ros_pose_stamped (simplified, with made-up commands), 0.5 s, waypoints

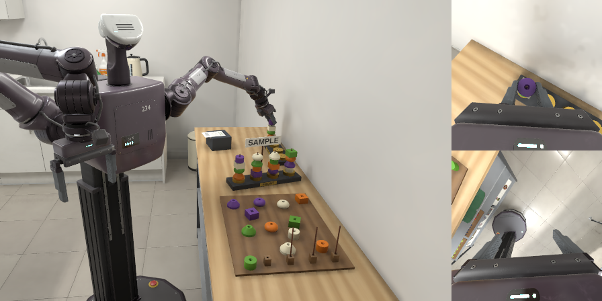R 331 -293 318, 0 0 -100, 0 -100 0, 110. L 91 932 141, 18 54 -82, 95 -33 0, 36. Base. Camera 994 -640 702, -57 73 -38, 78 62 3
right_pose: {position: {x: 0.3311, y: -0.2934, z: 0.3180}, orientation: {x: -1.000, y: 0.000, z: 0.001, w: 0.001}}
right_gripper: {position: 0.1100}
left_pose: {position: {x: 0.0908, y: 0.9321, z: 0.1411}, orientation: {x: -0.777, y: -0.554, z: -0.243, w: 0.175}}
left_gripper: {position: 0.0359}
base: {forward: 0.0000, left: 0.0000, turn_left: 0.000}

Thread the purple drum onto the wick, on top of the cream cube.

right_pose: {position: {x: 0.3316, y: -0.2932, z: 0.3180}, orientation: {x: -1.000, y: 0.000, z: 0.001, w: 0.001}}
left_pose: {position: {x: 0.0920, y: 0.9324, z: 0.1293}, orientation: {x: -0.777, y: -0.554, z: -0.243, w: 0.175}}
left_gripper: {position: 0.0259}
base: {forward: 0.0000, left: 0.0001, turn_left: 0.000}
